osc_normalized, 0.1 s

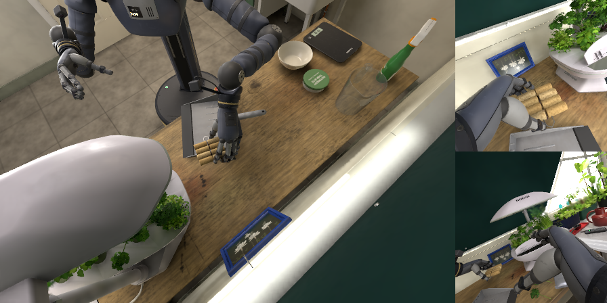R 506 -21 1014, 34 88 -34, 90 -20 38, 96, tips 15 -12 123, 21 106 124, 4 106 125, -13 107 122, -28 104 102. L 637 345 875, 25 -37 -90, -91 -40 -9, 74, tips 16 -5 127, 26 -94 127, 1 -93 128, -16 -98 123, -28 -101 104. Camera 885 447 1470, -37 -10 -93, -10 99 -6

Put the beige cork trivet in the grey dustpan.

[0.000, 0.000, 0.000, 0.000, 0.000, 0.000, -1.00, 0.000, 0.000, 0.000, 0.000, 0.000, 0.000, 0.000, 0.000, 0.000, 0.000, 0.000, 0.000, 0.000, 0.000, 0.000, -0.135, -0.040, -0.004, 0.006, 0.007, -0.076, -0.23, 0.000, 0.000, 0.000, 0.000, 0.000, 0.000, 0.000, 0.000, 0.000, 0.000, 0.000, 0.000, 0.000, 0.000, 0.000]
